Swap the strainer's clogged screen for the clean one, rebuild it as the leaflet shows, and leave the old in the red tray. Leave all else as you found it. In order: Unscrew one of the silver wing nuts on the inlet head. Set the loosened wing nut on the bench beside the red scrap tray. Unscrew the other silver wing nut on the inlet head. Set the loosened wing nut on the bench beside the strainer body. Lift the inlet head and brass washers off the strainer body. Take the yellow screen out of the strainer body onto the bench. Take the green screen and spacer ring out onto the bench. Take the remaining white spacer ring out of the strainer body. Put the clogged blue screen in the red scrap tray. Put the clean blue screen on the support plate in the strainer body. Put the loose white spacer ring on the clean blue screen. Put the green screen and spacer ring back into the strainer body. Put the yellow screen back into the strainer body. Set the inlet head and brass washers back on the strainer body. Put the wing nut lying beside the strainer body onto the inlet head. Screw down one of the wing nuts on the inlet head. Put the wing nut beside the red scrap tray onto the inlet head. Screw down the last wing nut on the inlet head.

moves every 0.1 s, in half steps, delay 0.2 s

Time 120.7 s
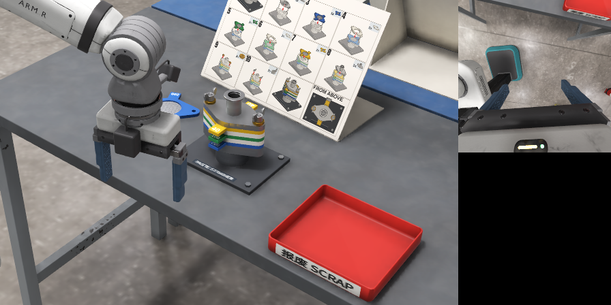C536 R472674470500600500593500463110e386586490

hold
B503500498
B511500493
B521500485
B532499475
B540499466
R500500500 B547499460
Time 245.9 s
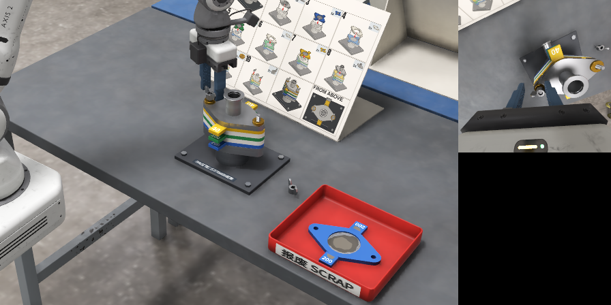C536 R496706587500600500554500416042e427594553

R469500526
R492500542
R516500547
R536500538
R547500520
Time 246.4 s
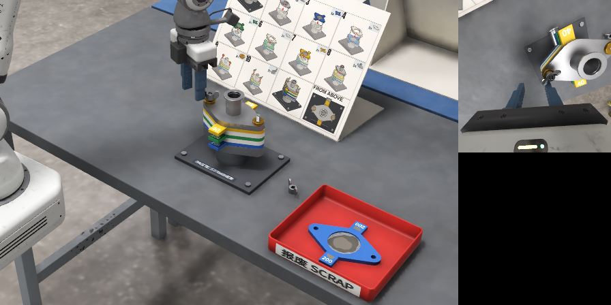C536 R487706589500600500554500416042e422591553

R546500496
R537500476
R514500459
R492500454
R468500460
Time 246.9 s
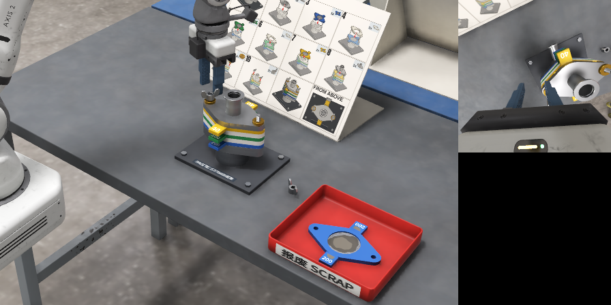C536 R497706592500600500554500416041e429595555

R453500476
R450500497
R459500518
R482500537
R504500546
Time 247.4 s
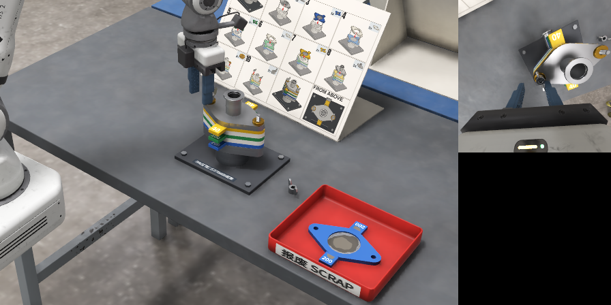C536 R490706585500600500554500416042e423591552

R528500541
R543500528
R550500507
R543502486
R524500465
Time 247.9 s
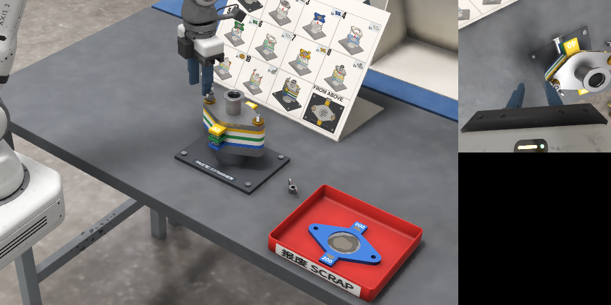C536 R492706594500600500554500416042e426594556

R502500456
R476500457
R460500466
R459500478
R466500492
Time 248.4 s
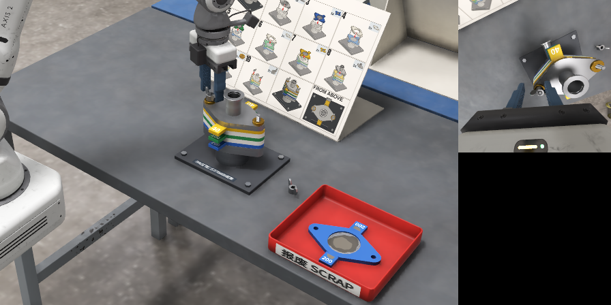C536 R496706587500600500554500416041e428594553

R478498503
R480500507
R484500509
hold
hold
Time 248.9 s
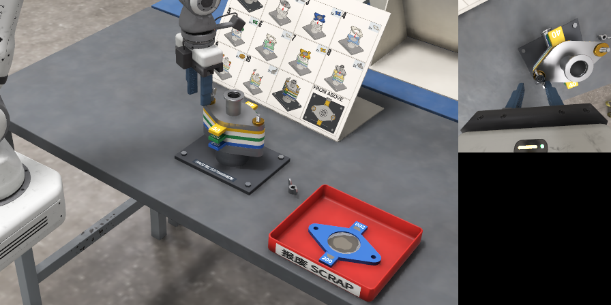C536 R489706584500600500554499416043e423591551

R498496504
R502492502
R502476502
R504460502502498500489
R514444491502486500500
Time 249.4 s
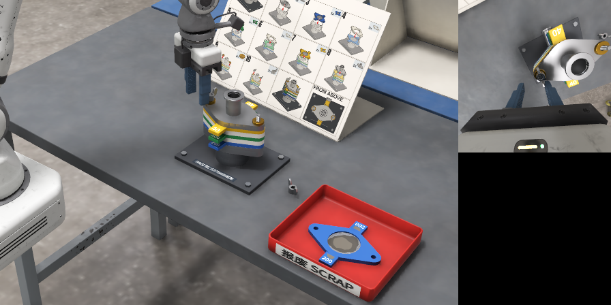C536 R489705584500600499554500416042e422591551

R535440476500472500500
R560460457500460500500
R581484440500452500500
R590498432500448500500
R592500433498448500500
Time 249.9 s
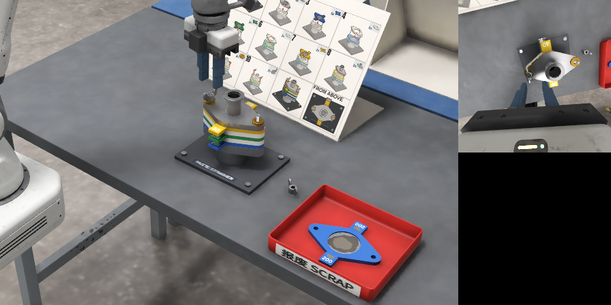C536 R498694578500600500571500430031e421590548

R590506432498448500500
R589516434500448498500
R583538438500448498500
R573558446500446498500
R558582457498446500500
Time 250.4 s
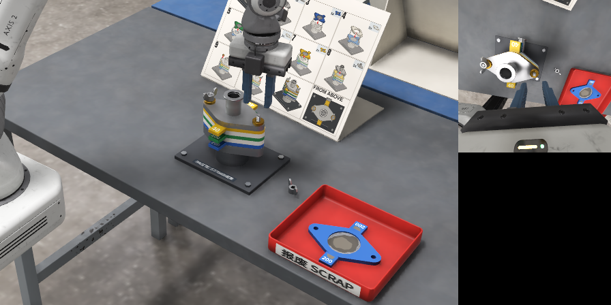C536 R522696561500600501595500469031e437597545

R546596466500448500500
R539602472500448498500
R537600474500450498500
R527586479500460498500
R519566487500472498500
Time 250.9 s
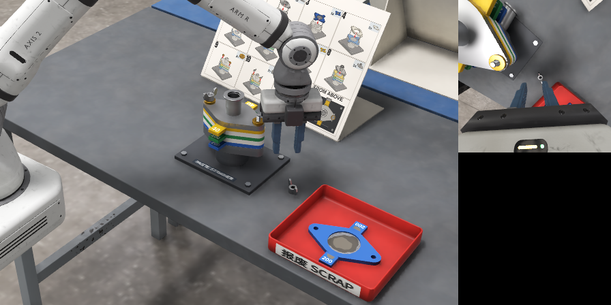C536 R535718551499600500599501516031e455609542

R508534496500484498500
R502512500
hold
R498500500
hold
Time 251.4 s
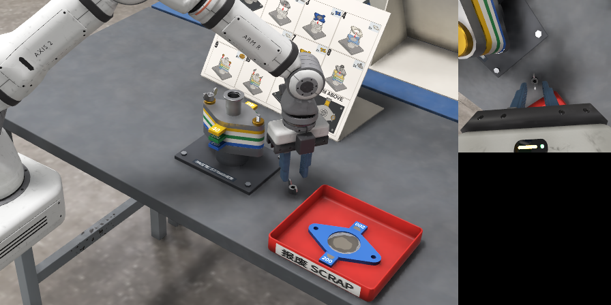C536 R539729549500600500594500534031e463617541

hold
R500514500
R500532498
R500542498
R502538498
R500526500
R500514500
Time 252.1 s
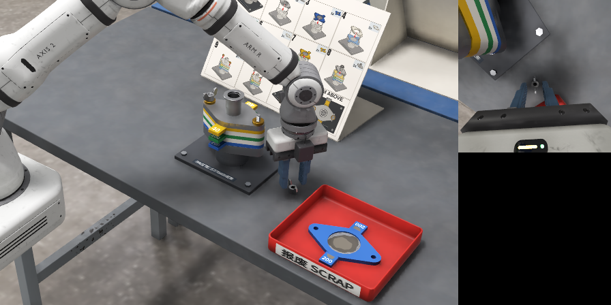C536 R539735549500600500594500533031e465619541

R500506500
R500502500
hold
R500498500500500500469
hold
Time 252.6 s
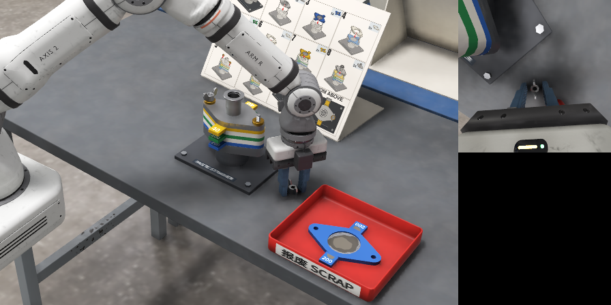C536 R539739549500600500594500533031e467621541

hold
hold
R500500500
hold
hold
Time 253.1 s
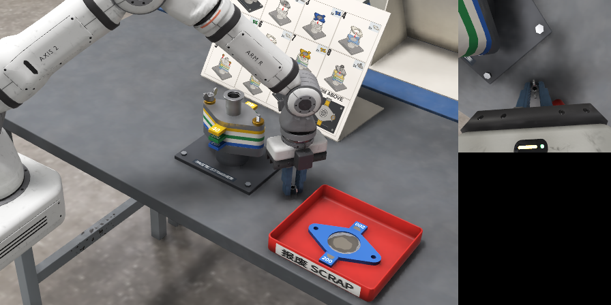C536 R539739549500600500594500533016e467621541

hold
R500494500
R500486500500502500500
R498468502500506500500
R496448504500510500500
R492426508500520500500
R485412513500528500500
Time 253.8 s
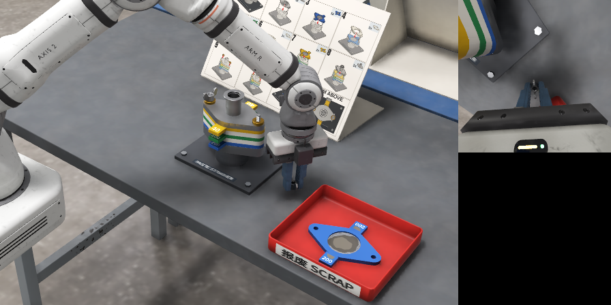C536 R538733549500600500595500530016e464618541

R477406523500530500500
R469406528500530502500
R464410532500532502500
R462414534500532502500
R456432542500532500500
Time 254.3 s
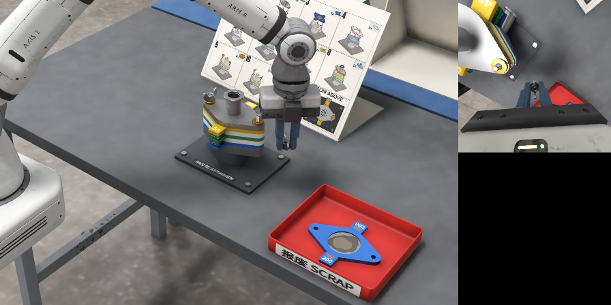C536 R533712554500600500600500507016e454608543

R450456548500530500500
R454490542500524500500
R466512530500516502500
R483514515500510502500
hold
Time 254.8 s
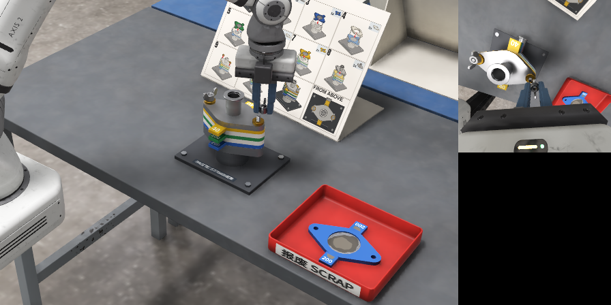C536 R522700564501600500598499482016e441599546

hold
R500500500
R500502500
R500504500
R500508500
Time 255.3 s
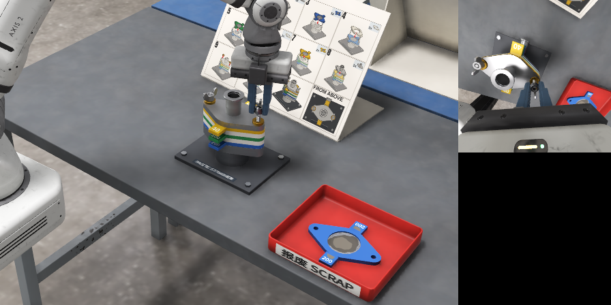C536 R520702566500600500598500479016e441599547

R500510500
R500508500
R500506498
R500508498
R500508500
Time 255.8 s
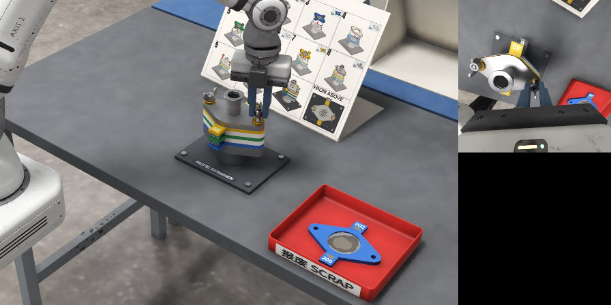C536 R520704566500600500598500479016e441600547

R500506502
R500504500
hold
hold
R500504500500514500500
R500504500500528500500
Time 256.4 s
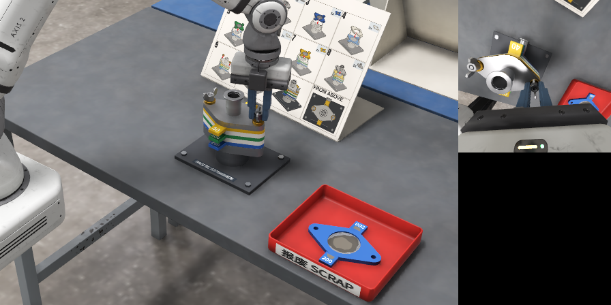C536 R520705565500600500598500479016e442600547

R500504500500536500500
R500504500500538500500
R500504500500538500500
R500504500500536500500
R500504500500536500500
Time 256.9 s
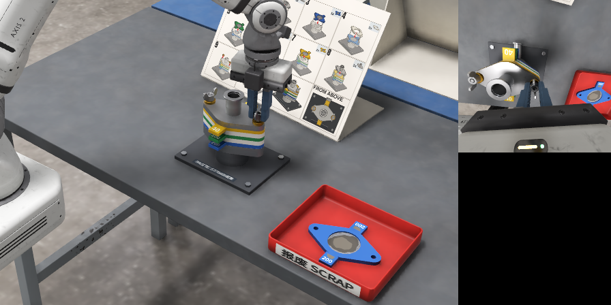C536 R520705565500600500589500454016e442600547

R500504500500538500500
R500504500500538500500
R500504500500538500500
R500504500500536500500
R500504500500534500500
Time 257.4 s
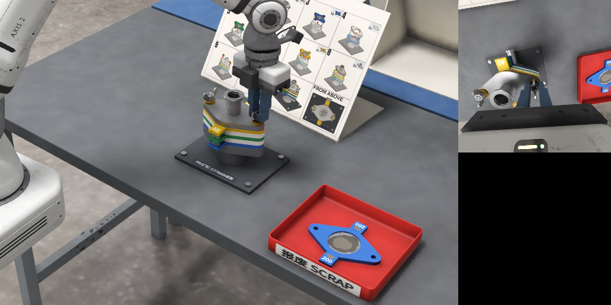C536 R520705565500600500570500428016e442600547

R500504500500522500500
R500504500500510500526
hold
hold
hold
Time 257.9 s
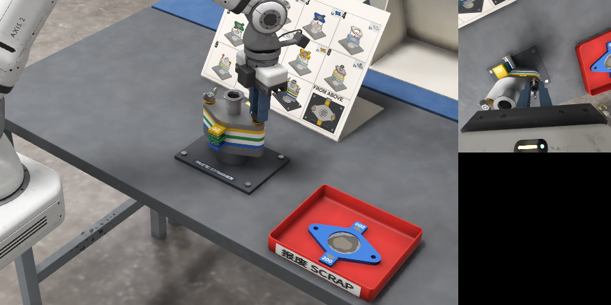C536 R520705565500600500554500416016e442600547

hold
hold
R502498500
R512496499
R526496497
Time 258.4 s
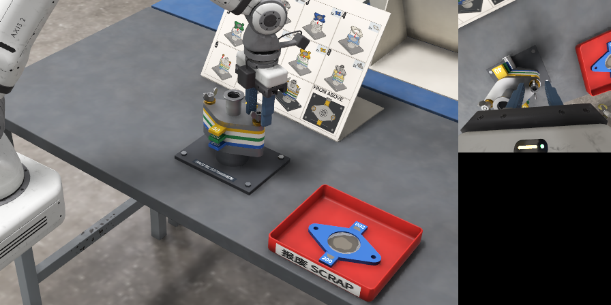C536 R520706565500600500554500416042e442600547

R538498492
R543500486
R529500473
R512500461
R486500455
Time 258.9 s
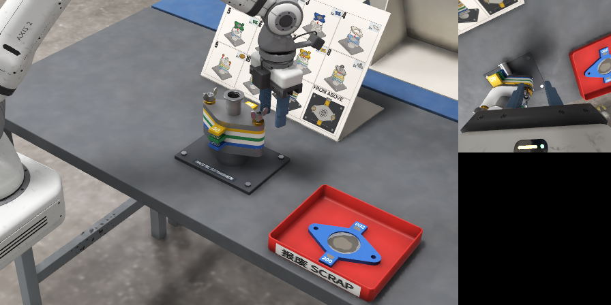C536 R529705563500600500554500416042e448604546

R466500460
R453498480
R450498499
R463500522
R482500539
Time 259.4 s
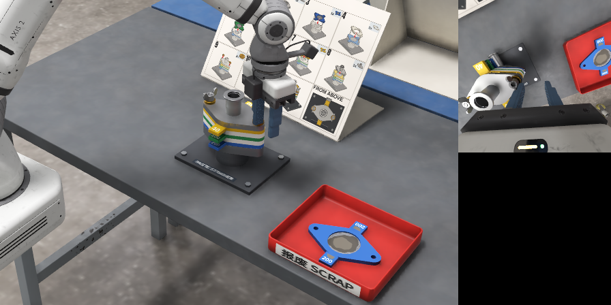C536 R522705555500600500554500416042e444601543

R508502544
R530500542
R545500524
R550500507
R539502482
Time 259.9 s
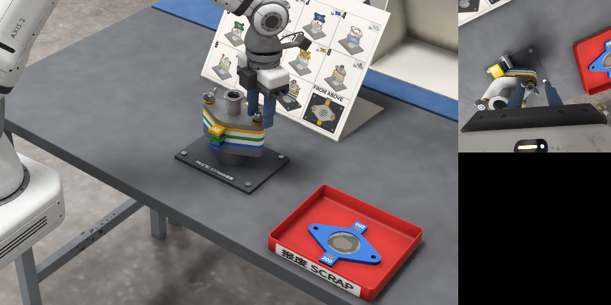C536 R522705564500600500554500416042e443600546

R524500465
R498500454
R474500457
R455500470
R450498489
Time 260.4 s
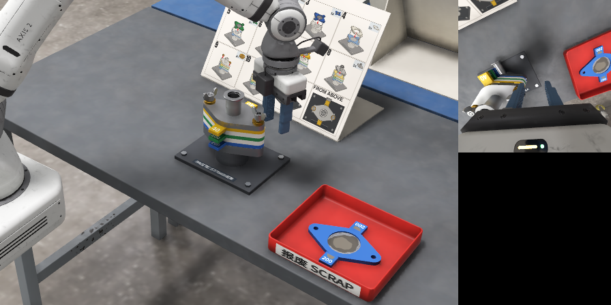C536 R528706558500600500554500416042e448604545

R457500512
R472500533
R496500544
R518500545
R538502532
